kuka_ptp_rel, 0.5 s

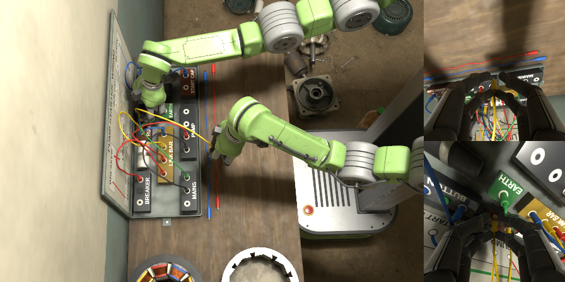R joints -10 42 18 31 160 90 38, 715 -58 72, 25 15 -96, -57 82 -2, 11, tips 18 -14 147, 18 13 146, -18 8 145, -18 -9 145. L joints -15 -10 47 86 126 139 39, 504 83 136, 25 -6 -97, 23 97 0, 12, tips 18 14 147, 18 -14 147, -18 -9 146, -18 9 146. Torso joints 752. Base. Camera 513 462 1274, 1 -33 -94, -100 2 -2

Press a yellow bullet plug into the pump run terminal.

R: PTP_REL {A1 -0.08, A2 -5.64, A3 7.12, A4 4.83, A5 -3.00, A6 6.34, A7 -2.02}
R: GRIP(12.7)
R: SET_index({index_x 0.0, index_y 0.9, index_z 0.5})
R: SET_middle({middle_x 1.0, middle_y 19.0, middle_z 5.6})
R: SET_ring({ring_x 3.0, ring_y -17.8, ring_z 4.8})
L: PTP_REL {A1 -0.17, A2 -0.82, A3 0.46, A4 0.74, A5 -0.35, A6 0.33, A7 -0.12}
L: GRIP(12.9)
